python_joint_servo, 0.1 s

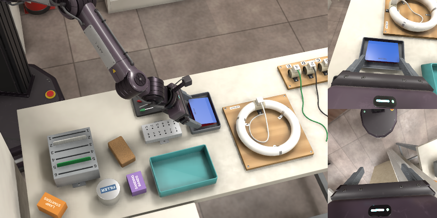R joints 165 6 -124 104 -42 67 -166, 375 18 263, 0 0 -100, 0 100 0, 110. L joints -49 124 -14 56 -51 15 17, 332 840 30, -22 60 -77, 94 33 0, 99. Torso joints 597. Base. Camera 1220 800 1395, -54 -3 -84, -9 100 2
right.servo_j([2.885, 0.099, -2.170, 1.807, -0.742, 1.169, -2.892])
right.gripper.move(0.110)
left.servo_j([-0.862, 2.159, -0.238, 0.971, -0.896, 0.255, 0.290])
left.gripper.move(0.099)
torso.move(0.597)
base.move(0.000, 0.000, 0.000)

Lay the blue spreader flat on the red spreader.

right.servo_j([2.885, 0.100, -2.170, 1.808, -0.742, 1.168, -2.892])
left.servo_j([-0.876, 2.157, -0.230, 0.968, -0.892, 0.255, 0.293])
left.gripper.move(0.110)
